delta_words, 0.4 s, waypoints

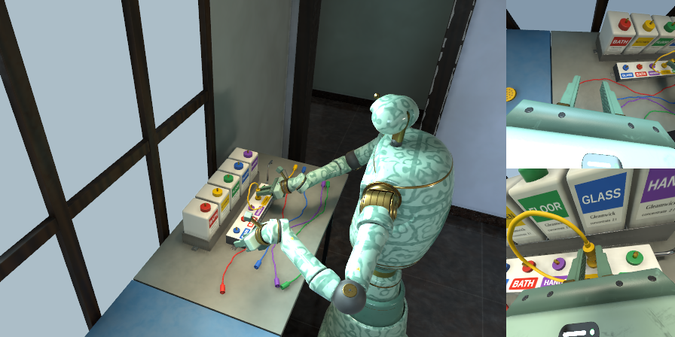R 51 1255 1570, -86 45 25, 28 0 96, 19. L -22 1082 1082, -56 68 48, 65 0 76, 38. Base. Camera 1346, 1 58 81, 100 -1 0

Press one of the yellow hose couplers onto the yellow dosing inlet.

R down 5 tipaway 0 close 19 L right 0 B500500500
